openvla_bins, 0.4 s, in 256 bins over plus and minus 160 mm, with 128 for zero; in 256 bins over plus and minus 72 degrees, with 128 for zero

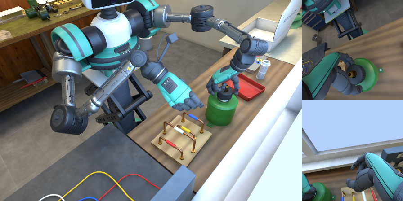R 144 -2 625, 67 35 66, 36 63 -69, 16, tips 15 25 124, 16 70 125, 6 43 75, -10 41 66, -21 39 59. L 295 -36 793, 29 76 58, 86 6 -50, 70, tips 15 -4 125, 23 -90 125, 6 -90 126, -10 -40 66, -21 -39 60. Base. Camera 1544, -6 -72 -69

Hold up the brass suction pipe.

128 128 128 128 128 128 44 128 128 128 128 128 128 128 128 128 128 128 128 128 128 128 128 128 128 128 130 130 187 128 128 128 128 128 128 128 128 128 128 128 128 128 128 128 128 128 128
